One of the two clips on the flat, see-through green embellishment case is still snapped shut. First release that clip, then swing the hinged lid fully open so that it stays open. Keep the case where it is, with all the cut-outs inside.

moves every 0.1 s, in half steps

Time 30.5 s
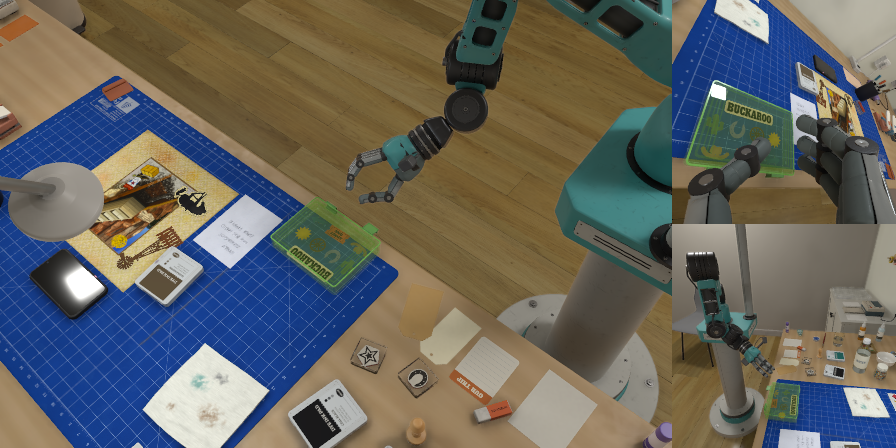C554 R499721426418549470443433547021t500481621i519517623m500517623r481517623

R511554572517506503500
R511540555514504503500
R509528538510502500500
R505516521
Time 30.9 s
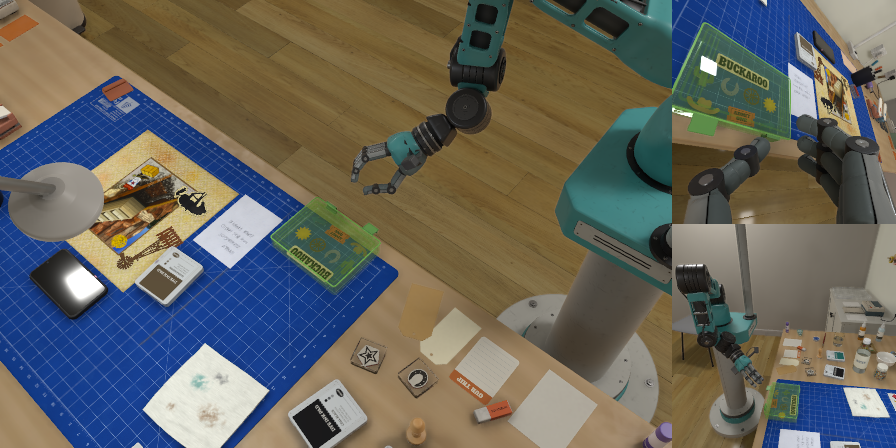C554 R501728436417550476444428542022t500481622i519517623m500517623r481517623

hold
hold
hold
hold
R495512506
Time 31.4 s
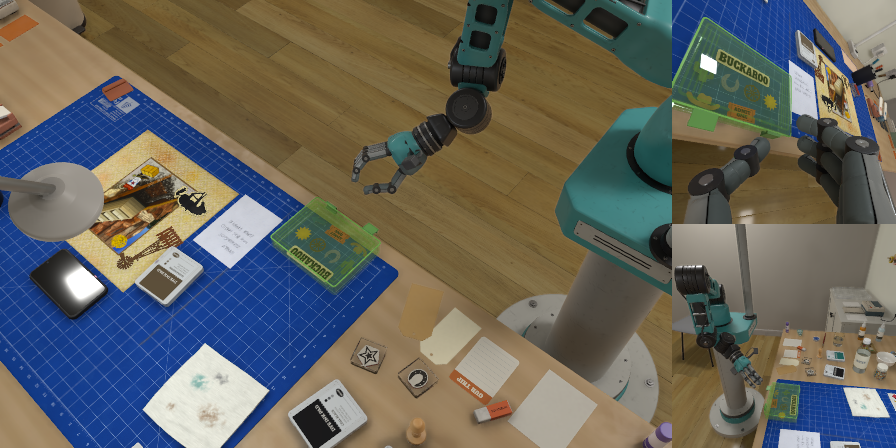C554 R501729437417550476444428542022t500481622i519517623m500517623r481517623

R487528514
R480540521
R474548523
R472552522
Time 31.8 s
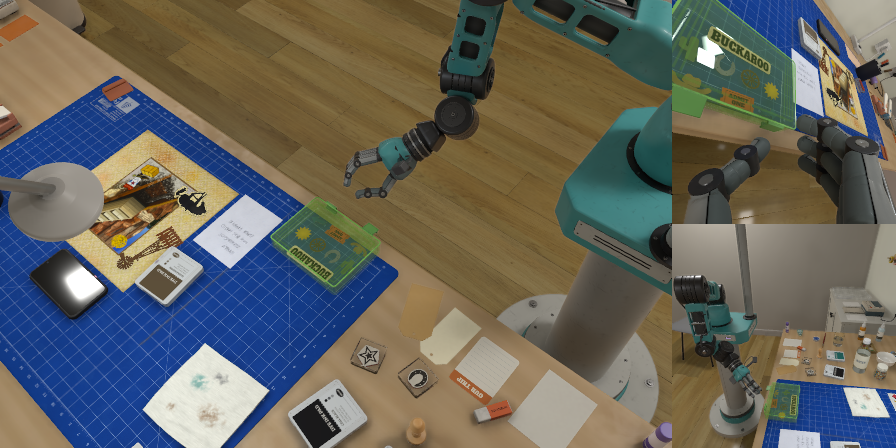C554 R496738441417550476444428542022t500481622i519517623m500517623r481517623

R470552520
R471548515
R471542508
R473532499
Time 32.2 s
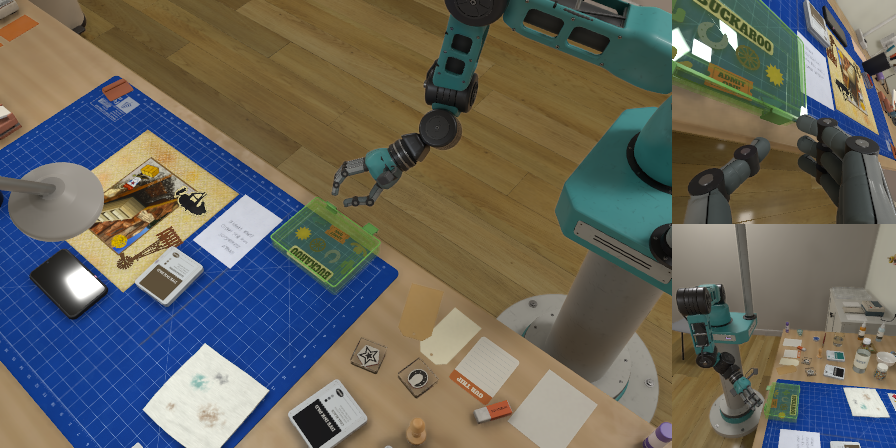C554 R490748444417550476444428542022t500481622i519517623m500517623r481517623

R475522493
R480514489
R485506489
R489500488
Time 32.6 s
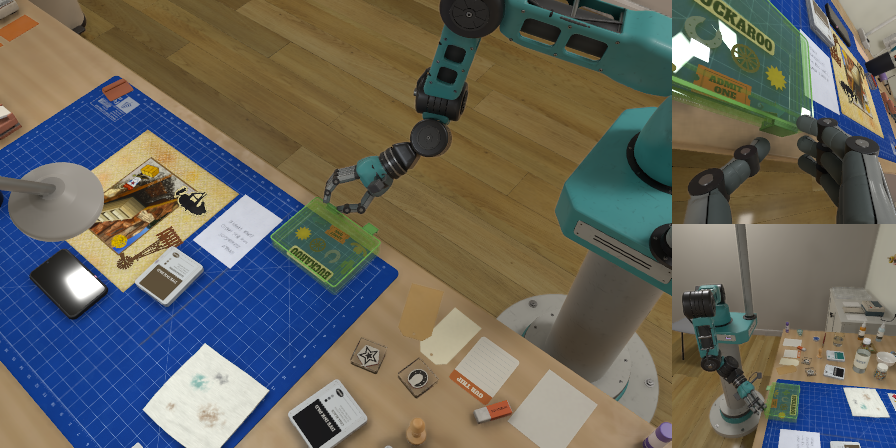C554 R486750441417550476444428542022t500481622i519517623m500517623r481517623

R490498490
R494500495
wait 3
Rt500503500i500497500m500497500r500497500
Rt500505500i500496500m500496500r500496500
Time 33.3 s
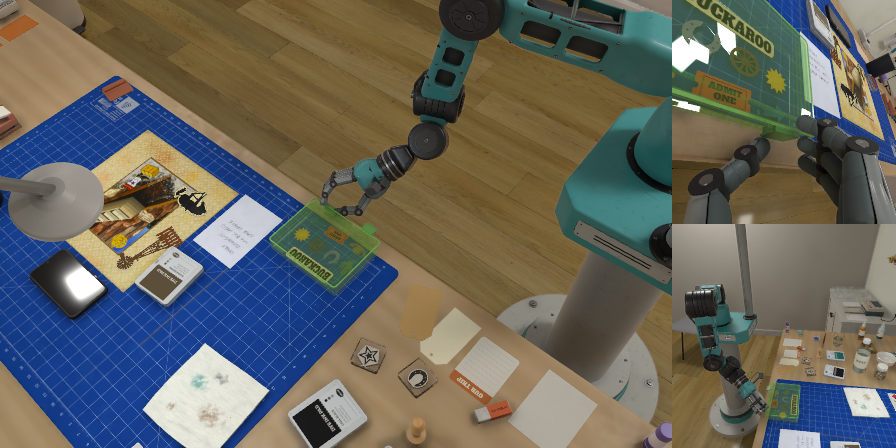C554 R485750440417550476444428542021t500481622i519517623m500517623r481517623

hold
Rt500505500i500496500m500496500r500496500
Rt500505500i500496500m500496500r500496500
Rt500505500i500496500m500496500r500496500
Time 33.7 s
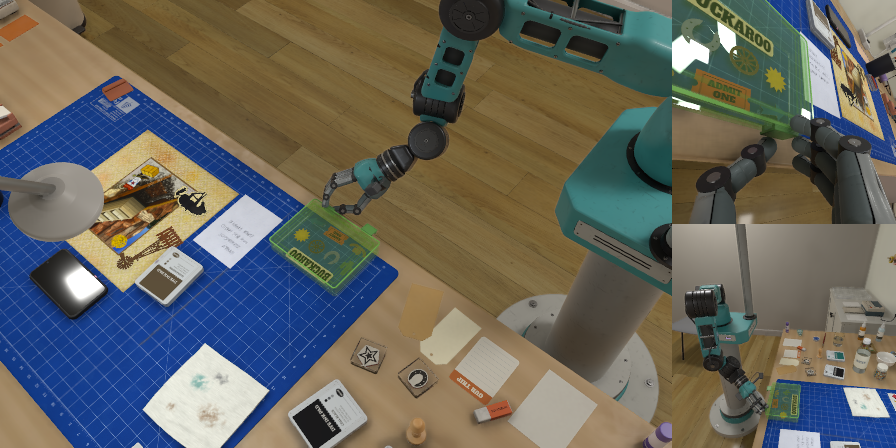C554 R485750440417550476444428542010t500487622i519512623m500512623r481512623

Rt500505500i500496500m500495500r500496500
Rt500505500i500496500m500495500r500496500
Rt500505500i500501500m500495500r500496500
Rt500505500m500495500r500496500
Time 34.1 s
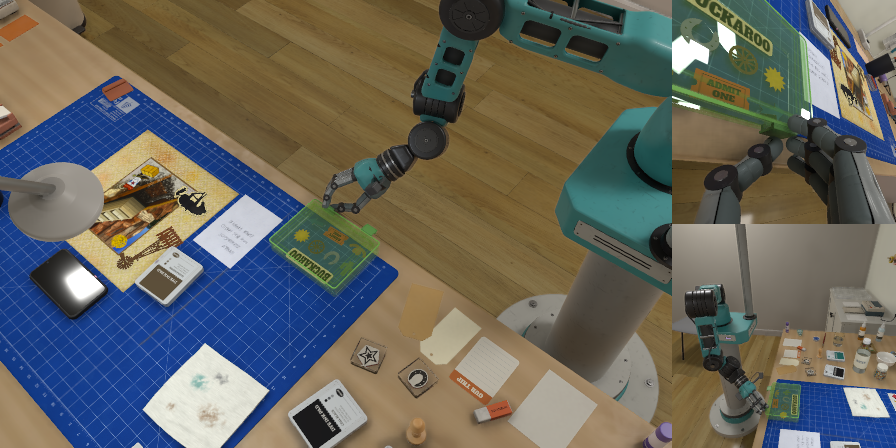C554 R485750440417550476444428542001t500492622i519511623m500507623r481508623

Rt500504500m500495500r500496500
Rt500501500i500499500m500499500r500499500
Rt500504498i500497500m500498499
Rt500506497i500495499m500496498r500498499
R502498499503500498500
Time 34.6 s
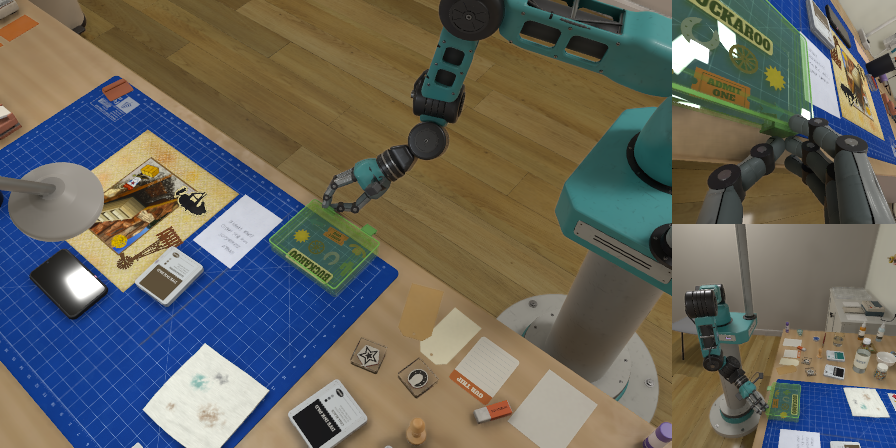C554 R485750440417550476444428542000t500493622i519511624m500506624r481505623

R502498499509500492500t500507496i500495498
R503496501515500487500t500508496i500494498m500495498r500498499
R506494501522500480500t500509496r500498499
R506490501526500475500
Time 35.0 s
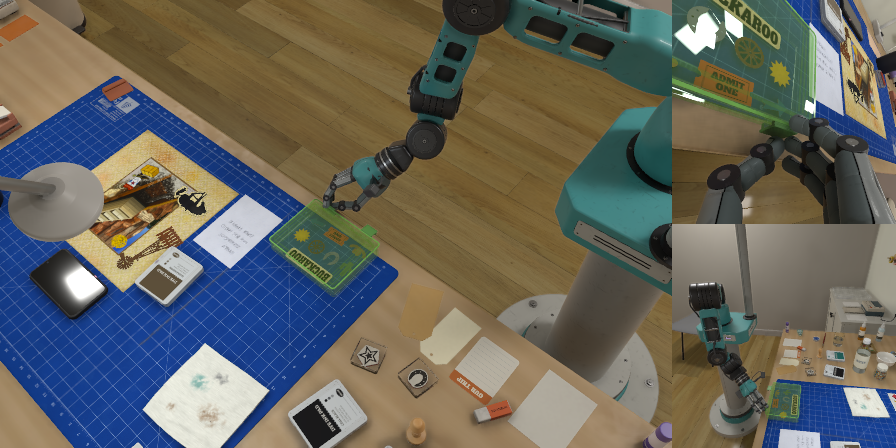C554 R486750441422560481438430534000t500493622i519512623m500506624r481503622

R506488501530500472500t500510496i500493498
R504488502531500474500t500511495i500492498m500494498r500499500
R503488501531502474500t500511494i500492497m500494497r500498499
R502488499528502473500i500491497
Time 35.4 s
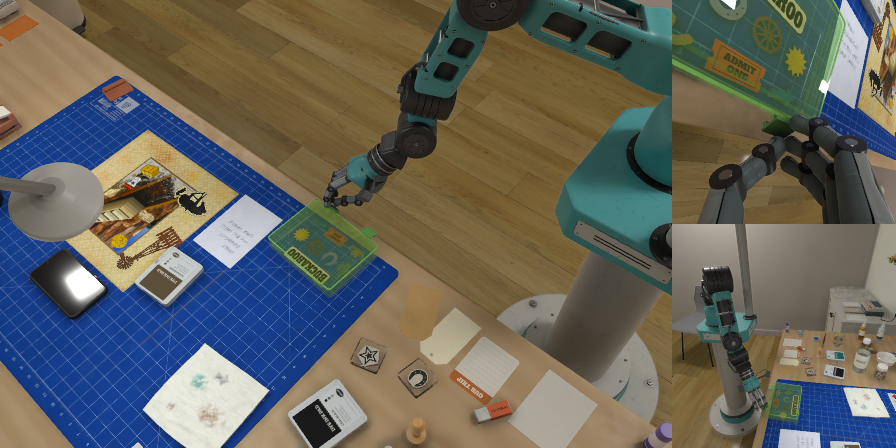C554 R487748441435576496425437520000t500495622i519512624m500506623r481502621

R499488496528500473500
R498490497524500479500
R498494497519500482500
R499496498512500489500t500507497i500493498m500495498r500501501
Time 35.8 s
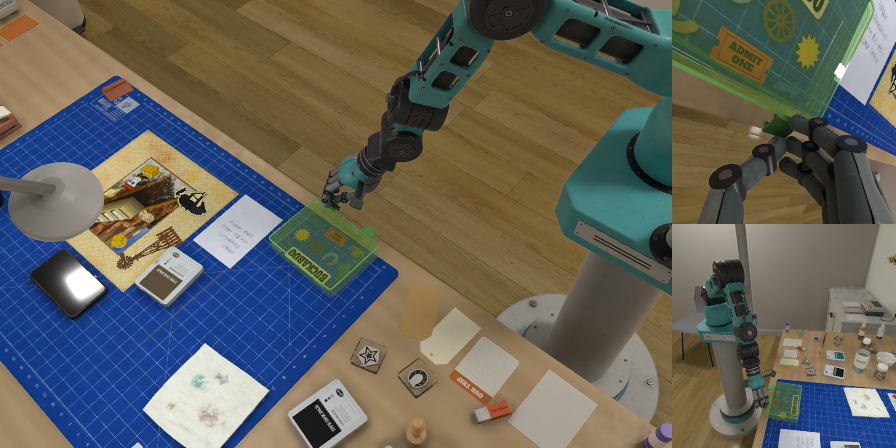C554 R487746441448585510416447510000t500495621i519512624m500506623r481501621

R499496498507500495500t500504498i500495498m500497499r500503502
hold
R500500500
Rr500501500
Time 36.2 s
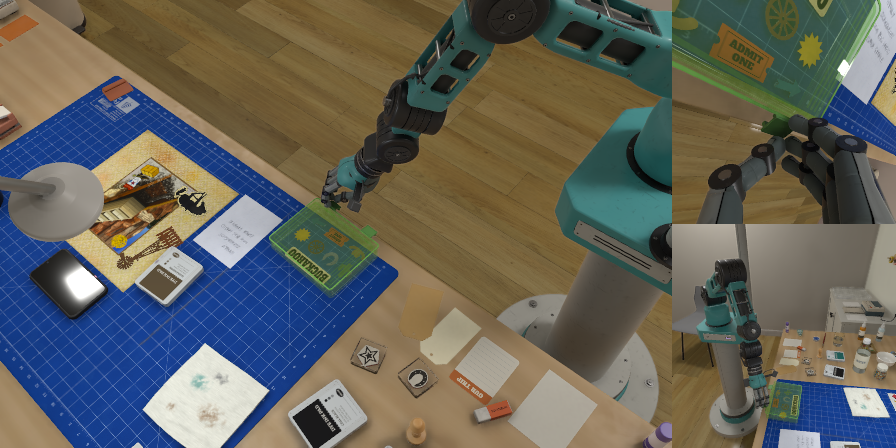C554 R487745441450585513415449508000t500494622i519511624m500506623r481503622

hold
R503500501498498504500t500503498i500497499m500498499r500502500
R504500502498492511500t500494500i500503500m500506500r500509501
R504500502498486521500t500484500i500510500m500513500r500517501
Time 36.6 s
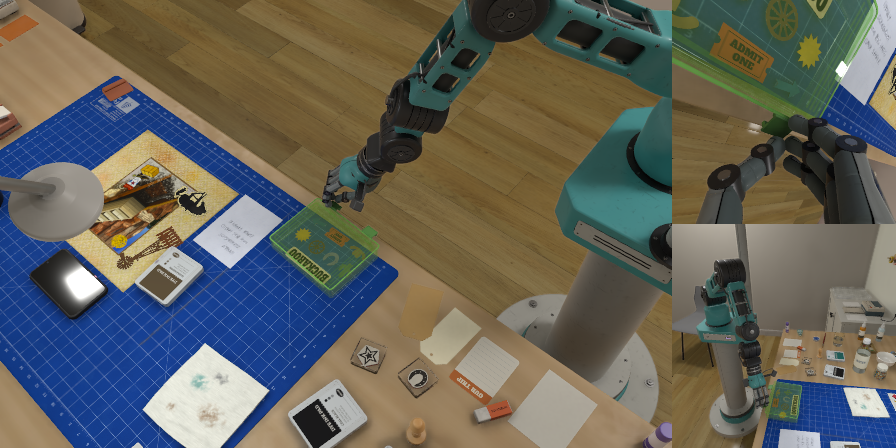C554 R487745441446584511416446507000t500494621i519511623m500507623r481506622

R504502502497482527500t500481500i500513500m500516500r500518501
R504504502496480529500m500513500
R506508501494478531500t500491500
R503512498494478531500
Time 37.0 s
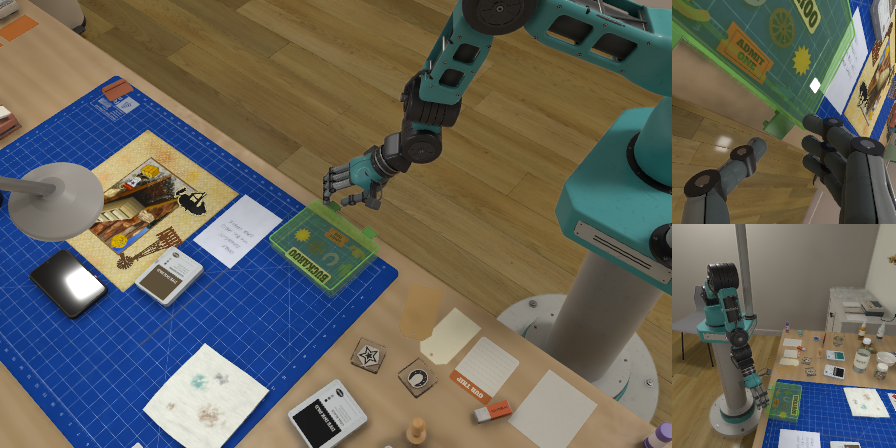C554 R488746441428569498431428496032t500476622i519523623m500523623r481523623

R502514496494480531500
R500514493494480531500
R494512487496480532500
R488506486497484527500
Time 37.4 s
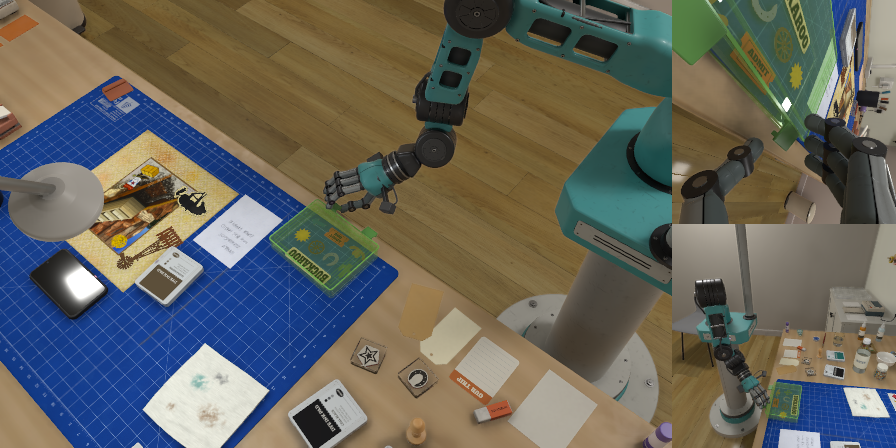C554 R487748439417553486447415491033t500475622i519524623m500523623r481523623

R487502485
R488498486
R489500488500498500500
hold
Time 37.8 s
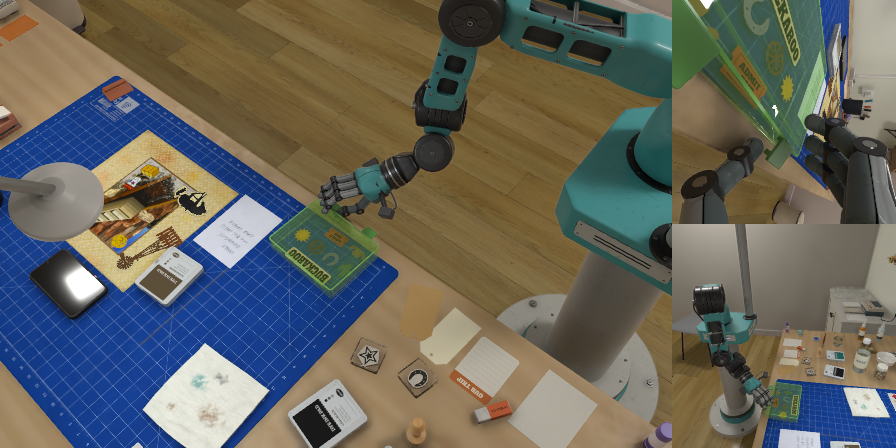C554 R485748437414548483453412490033t500475622i519524623m500523623r481523623

hold
R500500500
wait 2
R500488500
R500474500
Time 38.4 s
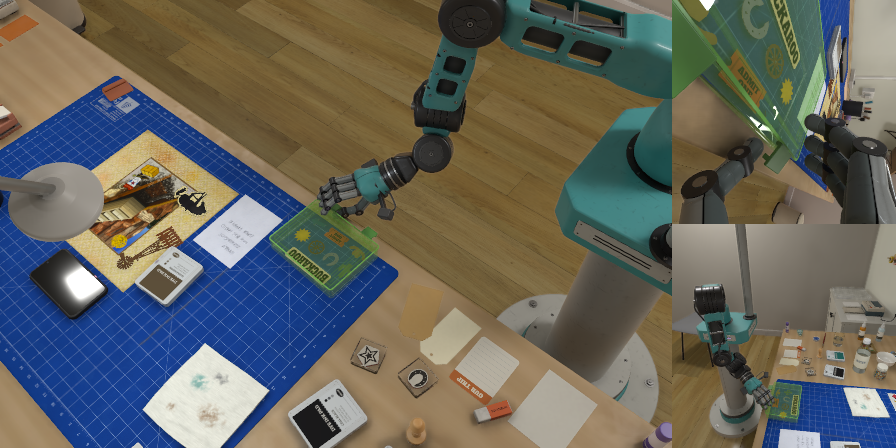C554 R485748436414548482453413490033t500475622i519524623m500523623r481523623

R500466500
R499466498
R495460496
R494454495
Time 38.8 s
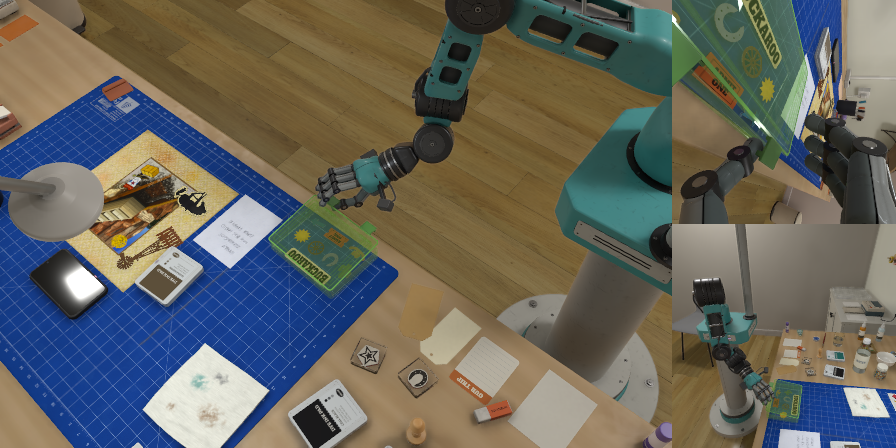C554 R484740436414548482453413490034t500475622i519524623m500523623r481523623

R490446490
R484440484
R477434477501500497500
R471432472
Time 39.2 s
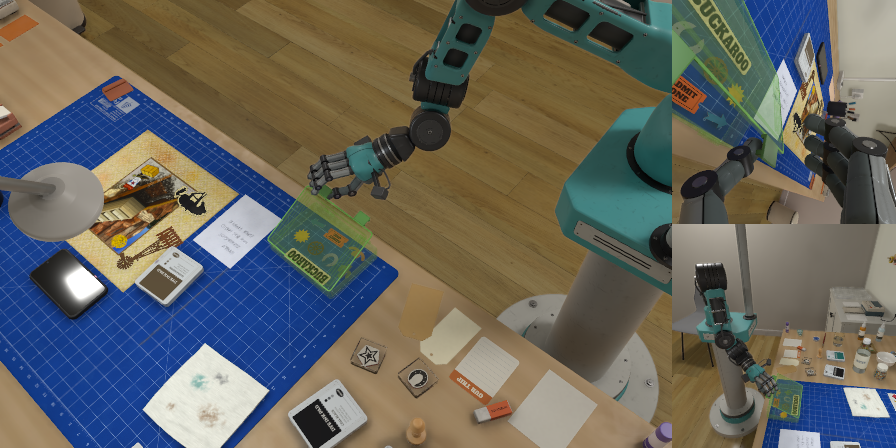C554 R481727433415549482452413490034t500475622i519524623m500523623r481523623

R464434462
R459440458501500497500
R454448454
R451458451
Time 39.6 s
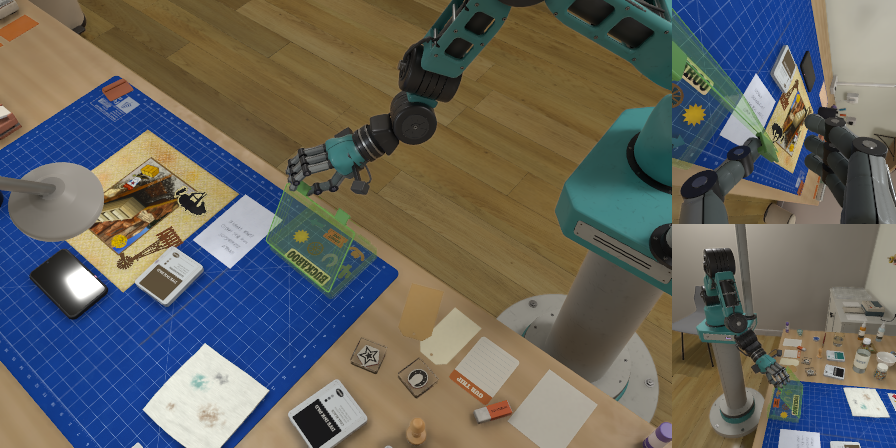C554 R472715424415550482451414490034t500475622i519524623m500523623r481524623

R453470453
R456478457501500497500
R466486465
R475492474
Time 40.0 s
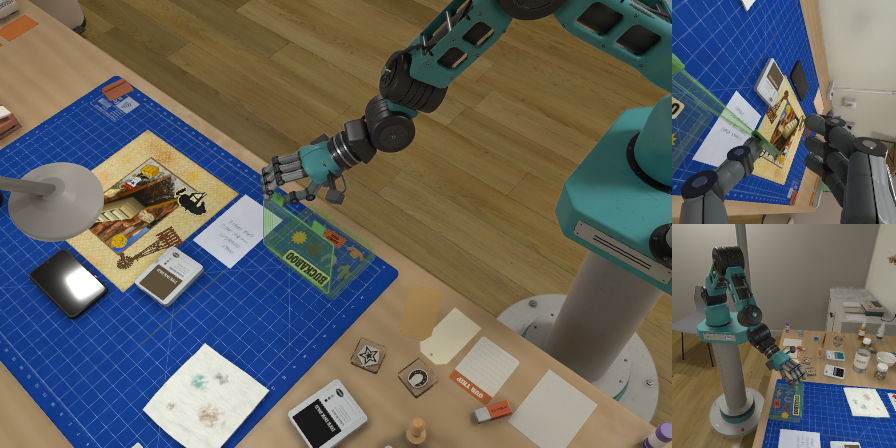C554 R463710415416552482449414489034t500475622i519524623m500523623r481524623

R485498486
hold
hold
hold
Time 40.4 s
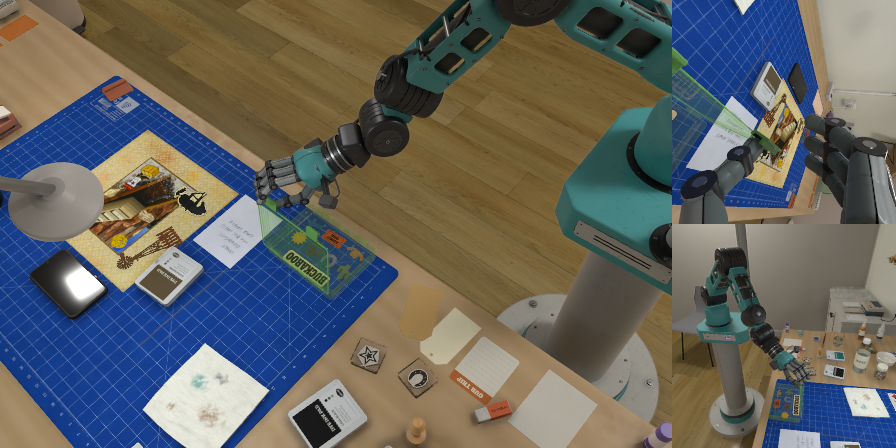C554 R462709413416552482449414489034t500475622i519524623m500523623r481524623

R515502511t500497500i500503500m500503500r500503500
R532506522t500493500i500506500m500507500r500507500
R547520526t500490500i500510500m500510500r500510500
R553538524t500488500i500511500m500512500r500511500
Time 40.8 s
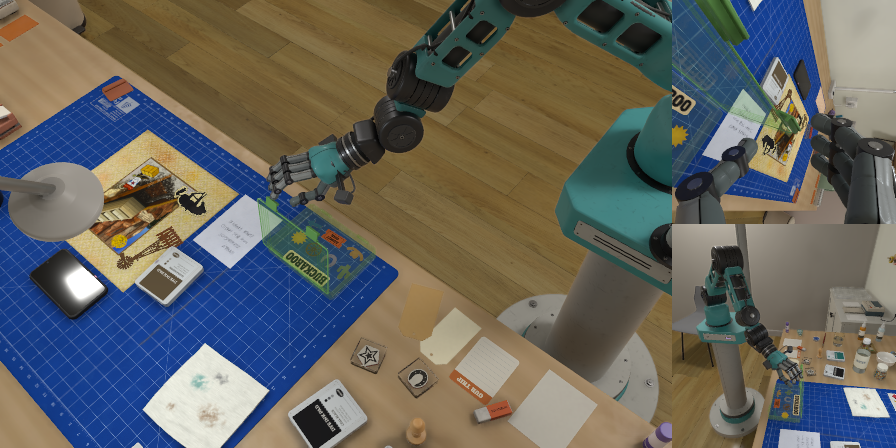C554 R469712417416552482450414489047t500469622i519530624m500530623r481531624

R546558514t500488500i500512500m500512500r500512500
R533570502t500487500i500512500m500512500r500512500
R516578484t500487500i500512500m500512500r500512500
R500576471t500487500i500512500m500512500r500512500
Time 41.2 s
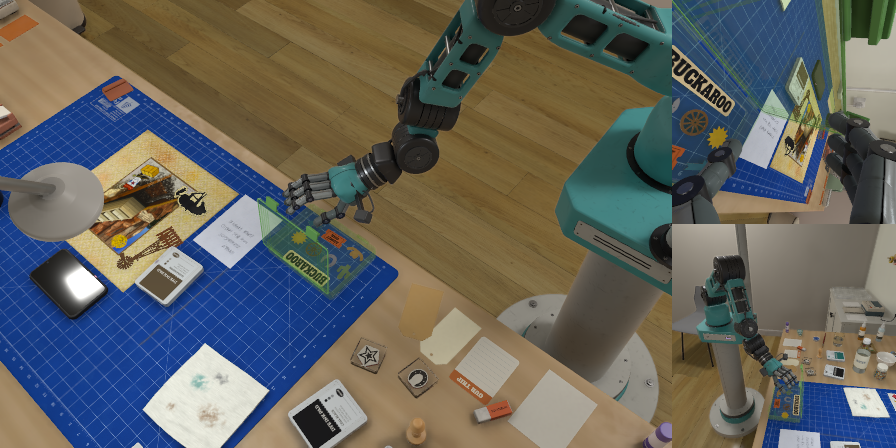C554 R475727416416552482449414489075t500455622i519544624m500545624r481544624

R484566463t500487499i500512499m500511499r500512499
R476554458r500508499
R471540462
R473528465t500497500m500502500
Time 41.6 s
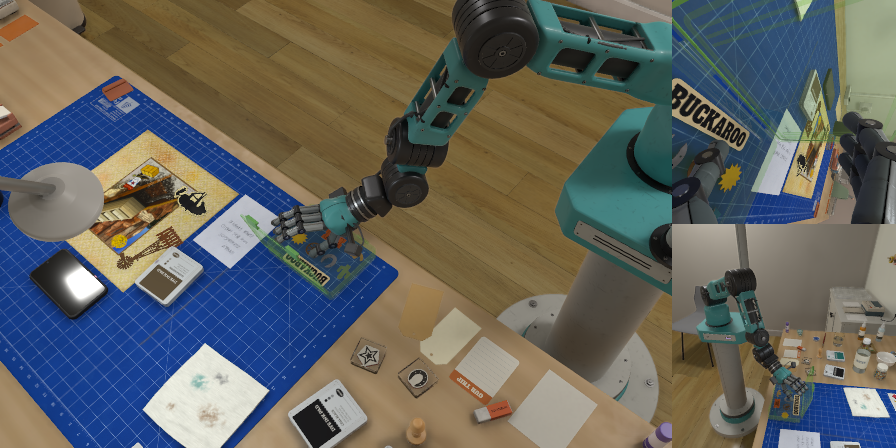C554 R470738408416552482450414489093t500445622i519554623m500553623r481554623

R480522475
R487520485
R494514495
hold
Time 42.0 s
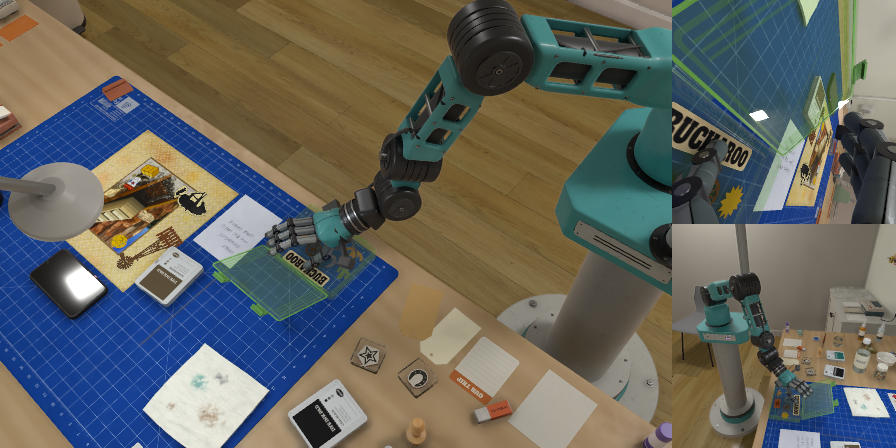C554 R467741405416552482450414489094t500445622i519554623m500554623r481554623

R500502500
R500500500
hold
R500498500
R500494500
R500492500
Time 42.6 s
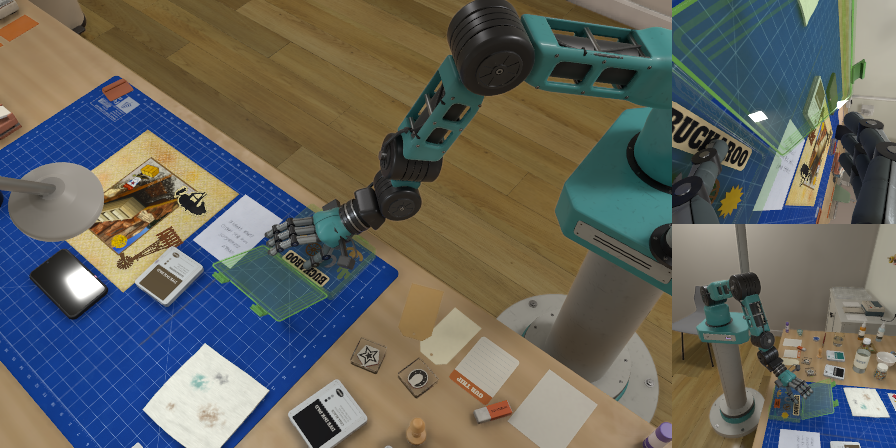C554 R467741405416552482449414489095t500445622i519554623m500554623r481554623

R500494500
hold
hold
hold
R501484502t500497500i500503500m500503500r500503500
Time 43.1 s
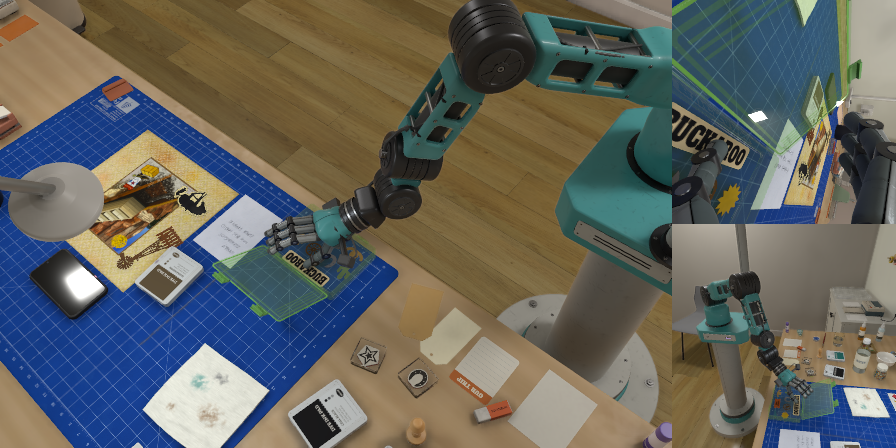C554 R467740405416552482449414489095t500444622i519554623m500554623r481554623

R506468501t500493500i500506500m500507500r500507500
R513450501t500492500i500506501
R523442501i500505500m500505500r500506500
R532438504r500503500
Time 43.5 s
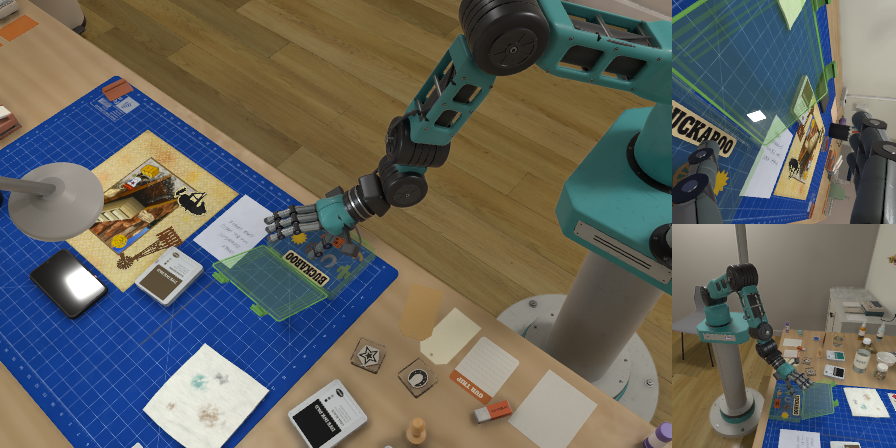C554 R470730406416552482450414489106t500437622i519561623m500561623r481561623

R542442508
R550446509i500501500
R555450509
R553458507
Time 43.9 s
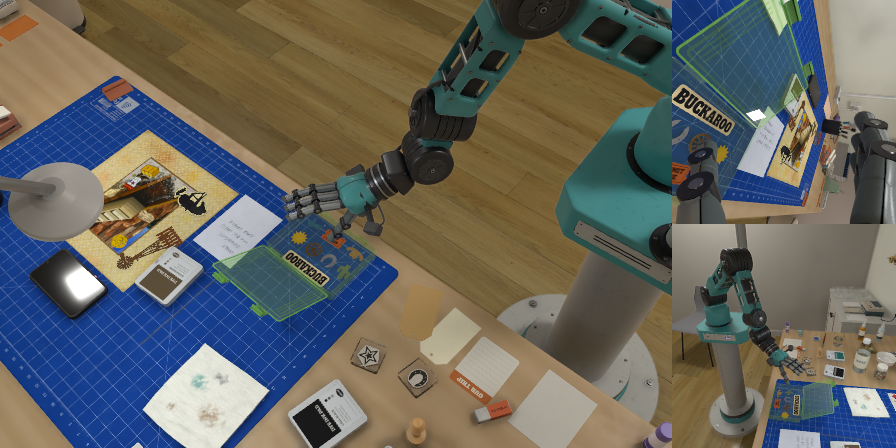C554 R480719407416552482450414489106t500436622i519563623m500563623r481563623

R551464506
R541474506
R528484505
R514492503
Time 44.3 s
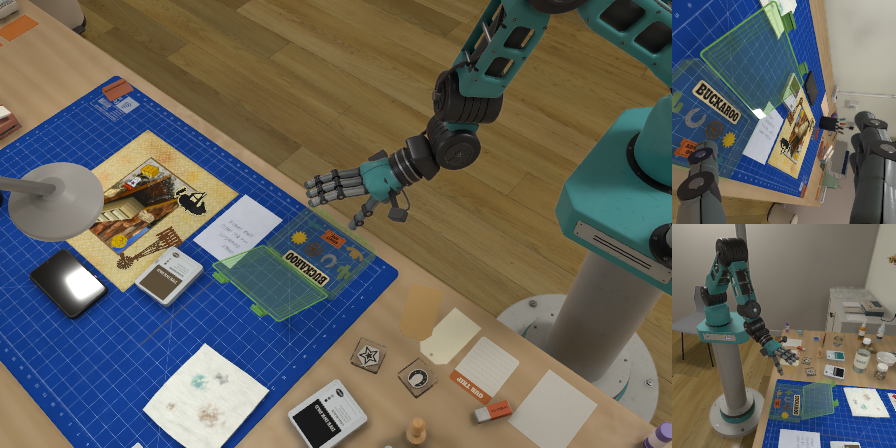C554 R489713409416552482450414489106t500436622i519563623m500562623r481563623

hold
hold
hold
hold
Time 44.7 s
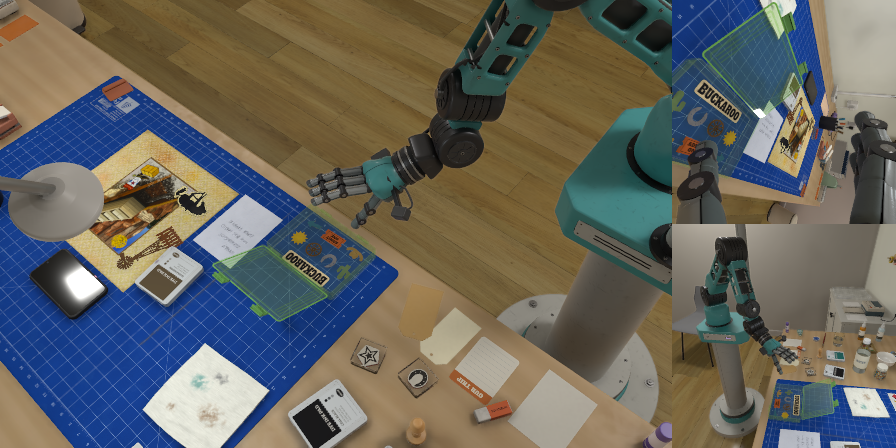C554 R489712409416552482450414489106t500436622i519563623m500562623r481563623

hold
hold
hold
hold
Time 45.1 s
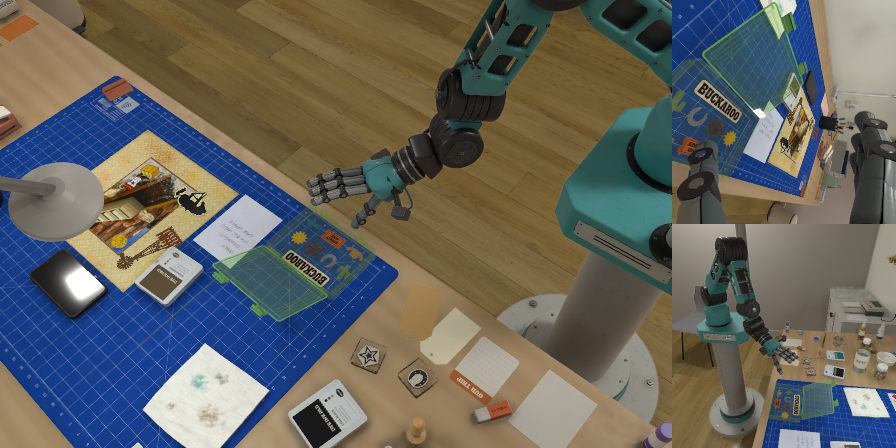C554 R489712409416552482450414489106t500436622i519563623m500562623r481563623

done
